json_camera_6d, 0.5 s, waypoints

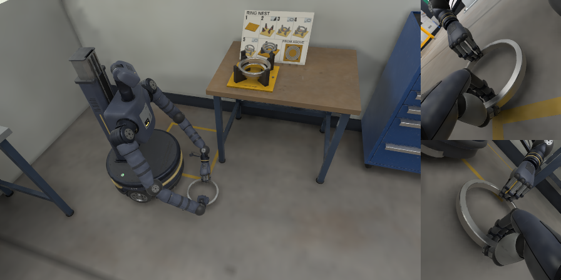R -60 449 1785, 8 58 81, 4 -81 58, 9, tips 15 35 124, 19 58 125, 3 60 126, -13 64 122, -27 55 109. L -48 292 1932, 8 78 62, 7 -62 78, 9, tips 15 -34 124, 20 -58 126, 5 -59 126, -13 -64 121, -27 -53 109. Base. Camera 1624, -8 -69 -72
{"right": {"position": [-0.060, 0.449, 1.785], "rotation": [-0.996, 0.015, 0.091, 0.041, -0.813, 0.581], "gripper": 0.009, "thumb": [0.015, 0.035, 0.124], "index": [0.019, 0.058, 0.125], "middle": [0.003, 0.060, 0.126], "ring": [-0.013, 0.064, 0.122], "little": [-0.027, 0.055, 0.109]}, "left": {"position": [-0.048, 0.292, 1.932], "rotation": [-0.995, 0.018, 0.099, 0.066, -0.625, 0.778], "gripper": 0.009, "thumb": [0.015, -0.034, 0.124], "index": [0.020, -0.058, 0.126], "middle": [0.005, -0.059, 0.126], "ring": [-0.013, -0.064, 0.121], "little": [-0.027, -0.053, 0.109]}, "base": [0.000, 0.000, 0.000]}

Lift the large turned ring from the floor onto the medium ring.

{"right": {"position": [-0.064, 0.408, 1.738], "rotation": [-0.995, 0.010, 0.096, 0.048, -0.813, 0.581], "gripper": 0.000, "thumb": [0.019, 0.070, 0.106], "index": [0.020, 0.039, 0.117], "middle": [0.004, 0.049, 0.121], "ring": [-0.012, 0.059, 0.120], "little": [-0.028, 0.055, 0.109]}, "left": {"position": [-0.051, 0.250, 1.887], "rotation": [-0.995, 0.021, 0.099, 0.065, -0.623, 0.780], "gripper": 0.000, "thumb": [0.019, -0.067, 0.108], "index": [0.019, -0.035, 0.116], "middle": [0.005, -0.048, 0.120], "ring": [-0.012, -0.061, 0.120], "little": [-0.027, -0.053, 0.109]}, "base": [0.000, 0.000, -0.001]}
